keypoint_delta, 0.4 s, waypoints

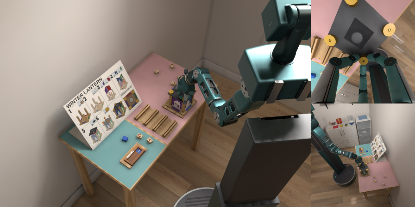R 177 1328 1113, 0 100 1, 85 0 -53, 25, tips 0 -20 153, 19 11 153, -18 10 152. Base. Camera 1469, 1 78 63, 100 -1 0

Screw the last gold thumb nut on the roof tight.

R502497500485500458509500546t500495500i504502500m496502500 B500500500
